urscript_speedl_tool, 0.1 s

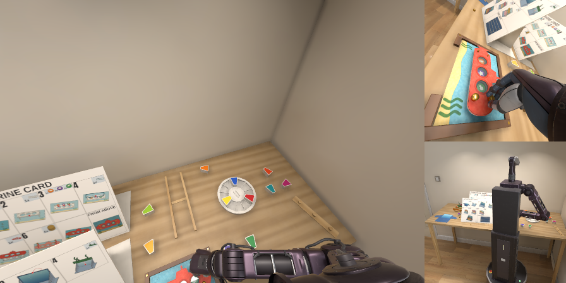R -41 695 58, 0 100 -2, -99 0 17, 2, tips 10 30 105, 22 44 105, 5 45 105, -8 36 48, -18 35 43. Base. Camera 724, 0 71 70, 100 0 0

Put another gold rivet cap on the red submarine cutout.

speedl(in_tool([0.000, 0.000, 0.000, 0.00, 0.00, 0.00]), a=5)
rq_move(255)
set_thumb([-0.021, -0.070, 0.020])
set_index([0.018, 0.048, 0.014])
set_middle([0.000, 0.021, 0.006])
set_ring([0.000, 0.000, 0.000])
set_little([0.000, 0.000, 0.000])
set_base([0.000, 0.000, 0.00])
